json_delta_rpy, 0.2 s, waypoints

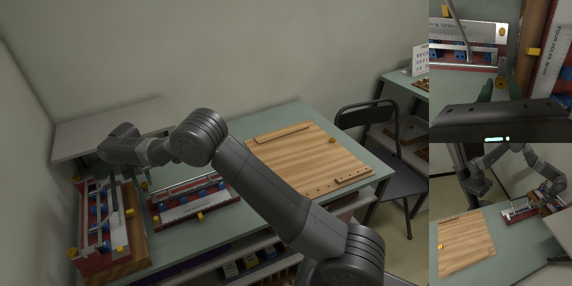R 758 -6 127, 0 0 -100, 45 89 0, 34. Base. Camera 107 386 851, 47 -62 -63, -84 -54 -10

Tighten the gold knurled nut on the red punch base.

{"arm": {"position": {"x": 0.0, "y": 0.3, "z": 0.3}, "rotation": {"roll": 0.0, "pitch": 0.1, "yaw": 28.5}}, "base": {"forward": 0.0, "left": 0.2, "turn_left": 0.0}}
